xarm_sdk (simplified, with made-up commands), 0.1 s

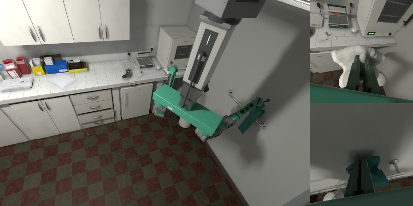R 769 -583 420, 70 -41 -59, -51 -86 0, 3. L 590 526 427, 66 52 -55, 61 -79 0, 9. Base. Camera -924 -247 1512, 59 36 -72, 62 -78 12
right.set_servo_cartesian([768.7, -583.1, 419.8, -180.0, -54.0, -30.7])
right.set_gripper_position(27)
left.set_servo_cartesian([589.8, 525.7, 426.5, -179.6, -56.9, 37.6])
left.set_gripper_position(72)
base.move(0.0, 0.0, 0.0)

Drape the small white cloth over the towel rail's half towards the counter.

right.set_servo_cartesian([775.2, -586.4, 375.1, -179.7, -52.0, -30.8])
right.set_gripper_position(0)
left.set_servo_cartesian([616.8, 508.5, 437.5, -180.4, -57.1, 32.3])
left.set_gripper_position(38)
base.move(0.0, 0.1, 0.0)
